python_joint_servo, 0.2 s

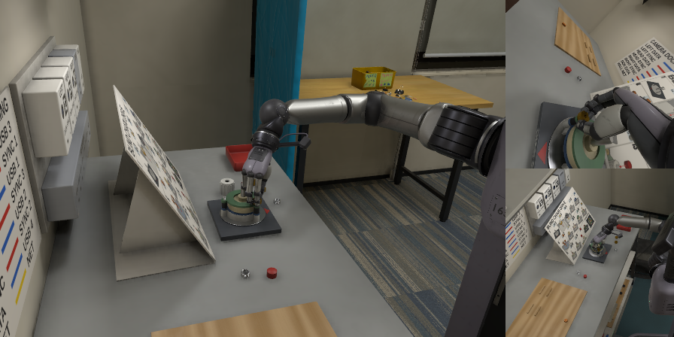R joints 111 109 72 104 -68 -59 -44, 392 -409 72, 10 6 -99, 83 54 12, 10, tips 13 28 104, 20 52 106, 5 49 105, -8 34 49. Torso joints 661. Base. Camera 872 262 546, -51 -74 -43, -83 56 4
arm.servo_j([1.941, 1.908, 1.253, 1.823, -1.184, -1.038, -0.773])
arm.gripper.move(0.010)
arm.move_thumb(0.013, 0.028, 0.104)
arm.move_index(0.020, 0.052, 0.106)
arm.move_middle(0.005, 0.049, 0.105)
arm.move_ring(-0.008, 0.034, 0.049)
torso.move(0.661)
base.move(0.000, 0.000, 0.000)

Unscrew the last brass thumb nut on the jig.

arm.servo_j([1.989, 1.702, 1.155, 1.521, -0.884, -1.356, -1.347])
arm.gripper.move(0.000)
arm.move_thumb(0.015, 0.046, 0.097)
arm.move_index(0.018, 0.039, 0.101)
arm.move_middle(0.005, 0.040, 0.100)
arm.move_ring(-0.008, 0.035, 0.047)
